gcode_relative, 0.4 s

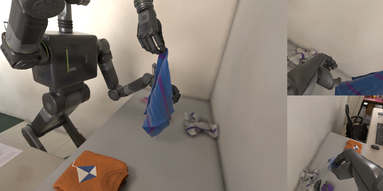R 517 -5 1242, 37 53 -76, 22 -85 -48, 0, tips 16 44 122, 21 57 125, 4 55 124, -12 52 122, -28 54 109. L 540 144 1004, 43 -89 -16, -90 -44 0, 35, tips 15 -22 125, 21 -72 125, 4 -71 126, -13 -72 122, -27 -74 109. Base. Camera 715 -563 1304, -38 83 -40, 89 45 9

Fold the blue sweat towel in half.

T1 G91 G1 X0.0 Y0.0 Z0.2 A-0.1 B0.1 C6.8 S0.1
T1 M100 (thumb) 0.4 1.0 -0.3
T1 M100 (index) 0.0 -1.0 -0.5
T2 G91 G1 X3.9 Y-4.4 Z0.3 A-0.1 B-0.4 C0.5 S33.2
T2 M100 (index) 0.0 0.9 0.0
